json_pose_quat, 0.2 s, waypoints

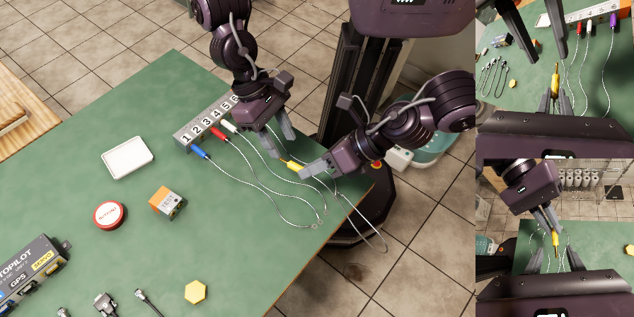R 390 -280 182, 32 44 -84, 84 -55 3, 46. L 425 -226 138, 0 -69 -73, -74 49 -46, 14. Camera 809 -318 757, -55 -7 -83, -6 100 -4
{"right": {"position": [0.390, -0.280, 0.182], "rotation": [0.123, -0.842, -0.459, -0.255], "gripper": 0.046}, "left": {"position": [0.425, -0.226, 0.138], "rotation": [0.150, 0.374, -0.850, 0.338], "gripper": 0.014}}

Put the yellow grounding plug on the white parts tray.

{"right": {"position": [0.399, -0.271, 0.162]}, "left": {"position": [0.426, -0.226, 0.138], "gripper": 0.000}}
